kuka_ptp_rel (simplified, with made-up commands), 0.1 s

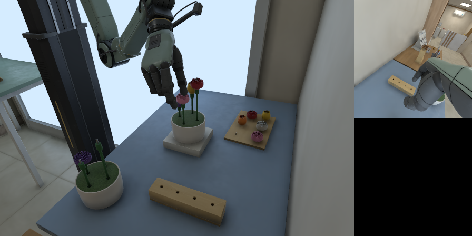R joints 20 15 115 -27 -98 61, 577 -264 263, 31 2 -95, 7 -100 0, 33, tips 20 20 149, 20 92 150, 8 52 89, -13 48 80. Torso joints 732. Camera 802 -736 525, -37 76 -53, 91 41 -5

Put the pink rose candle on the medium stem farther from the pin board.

PTP_REL {A1 -2.32, A2 0.52, A3 -2.22, A4 -0.60, A5 1.07, A6 2.21}
GRIP(32.7)
